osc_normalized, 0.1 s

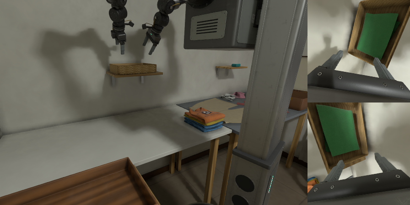R 658 -97 1269, 60 4 -80, 79 -14 59, 93. L 693 100 1271, 53 -31 -79, -79 14 -59, 92. Base. Camera -242 649 1234, 71 -64 -29, -67 -75 0

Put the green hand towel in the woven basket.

[-0.092, -0.043, 0.010, -0.025, -0.058, 0.029, -0.83, -0.091, 0.053, 0.009, -0.030, -0.050, 0.017, -0.84, 0.000, 0.000, 0.000]
